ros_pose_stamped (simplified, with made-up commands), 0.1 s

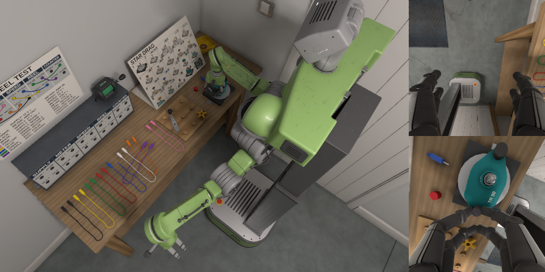R 457 -143 83, 0 1 -100, -93 -37 0, 12, tips 19 -14 146, 18 14 146, -18 5 143, -18 -6 143. L 151 567 152, 1 -1 -100, 100 0 1, 126, tips 18 74 147, 18 -74 147, -18 -74 147, -18 74 147. Base. Camera -26 639 1309, 26 -39 -88, -79 -62 4
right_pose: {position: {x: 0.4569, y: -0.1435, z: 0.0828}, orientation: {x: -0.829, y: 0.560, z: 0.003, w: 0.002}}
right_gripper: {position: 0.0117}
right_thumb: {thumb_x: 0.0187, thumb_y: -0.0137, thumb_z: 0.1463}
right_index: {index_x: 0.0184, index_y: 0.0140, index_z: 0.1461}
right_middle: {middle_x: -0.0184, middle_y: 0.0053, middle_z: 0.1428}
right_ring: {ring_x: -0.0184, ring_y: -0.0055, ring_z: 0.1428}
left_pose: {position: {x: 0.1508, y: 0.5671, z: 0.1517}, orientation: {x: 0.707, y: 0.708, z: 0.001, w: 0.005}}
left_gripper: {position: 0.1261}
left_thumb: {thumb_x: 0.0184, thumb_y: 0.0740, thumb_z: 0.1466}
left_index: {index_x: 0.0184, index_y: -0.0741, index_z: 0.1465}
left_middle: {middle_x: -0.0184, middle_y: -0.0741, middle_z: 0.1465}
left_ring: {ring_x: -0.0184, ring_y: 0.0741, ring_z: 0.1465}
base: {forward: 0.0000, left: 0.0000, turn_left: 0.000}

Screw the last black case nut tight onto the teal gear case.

right_pose: {position: {x: 0.4663, y: -0.1431, z: 0.0833}, orientation: {x: -0.652, y: 0.758, z: 0.002, w: 0.002}}
right_gripper: {position: 0.0002}
right_thumb: {thumb_x: 0.0188, thumb_y: 0.0035, thumb_z: 0.1383}
right_index: {index_x: 0.0184, index_y: -0.0104, index_z: 0.1342}
right_middle: {middle_x: -0.0184, middle_y: -0.0089, middle_z: 0.1352}
right_ring: {ring_x: -0.0184, ring_y: 0.0091, ring_z: 0.1353}
